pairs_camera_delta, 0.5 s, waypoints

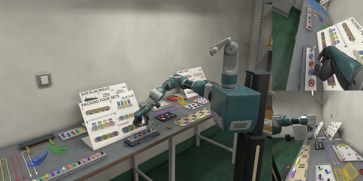R 33 232 1279, 4 96 28, -98 9 -16, 7, tips 17 32 107, 18 63 108, 6 43 74, -10 40 66, -22 39 59. Base. Camera 668, -5 -96 -27

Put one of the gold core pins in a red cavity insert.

position x=+4 y=+0 z=+1 rotation rx=+1.7 ry=+42.8 rz=+12.8 grip=+1 thumb thumb_x=+0 thumb_y=+0 thumb_z=+0 index index_x=-1 index_y=+0 index_z=+0 middle middle_x=+0 middle_y=+0 middle_z=+0 ring ring_x=+0 ring_y=+1 ring_z=+0 little little_x=+0 little_y=+0 little_z=+0 | base forward=+0 left=+0 turn_left=+0.0
